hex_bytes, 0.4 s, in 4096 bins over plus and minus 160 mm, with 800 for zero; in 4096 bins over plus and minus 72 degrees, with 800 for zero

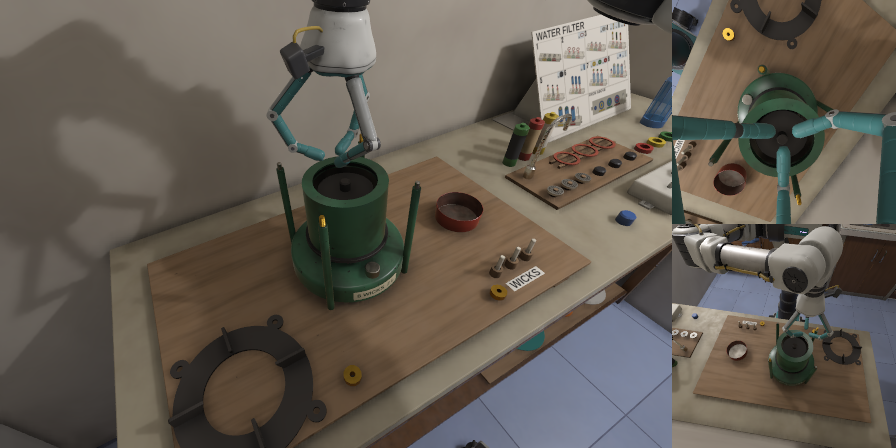R -18 272 396, -9 100 0, -49 -5 87, 22, tips 0 -17 168, 15 8 168, -15 8 168. Camera 1322, -3 69 72, 100 5 0

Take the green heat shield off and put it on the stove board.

71B88C7D88357A77FFE04800800800800800800800800800
